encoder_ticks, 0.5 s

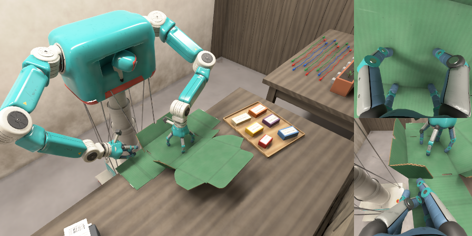R joints 72 59 -123 114 57 16 132, 319 -137 838, 6 83 -56, 70 -43 -57, 0, tips 0 22 111, 19 0 131, 0 25 130, -18 0 130. L joints 62 25 -79 86 -114 77 -138, 420 76 794, 1 0 -100, -84 54 0, 99, tips 0 56 123, 57 0 122, 0 -56 123, -57 0 123. Torso joints 489. Base. Camera 992 -467 1676, -55 50 -67, 69 73 -2
2872,2719,649,3346,2697,2225,3552,0,0,22,111,19,0,131,0,25,130,-18,0,130,2756,2335,1146,3025,748,2925,474,99,0,56,123,57,0,122,0,-56,123,-57,0,123,489,0,0,2048

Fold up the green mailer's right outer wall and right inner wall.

2510,2817,765,3240,2739,2506,3380,0,0,23,110,17,0,131,0,22,129,-18,0,130,2740,2327,1136,3002,741,2904,460,99,0,56,123,50,0,125,0,-56,124,-39,0,125,488,0,0,2048
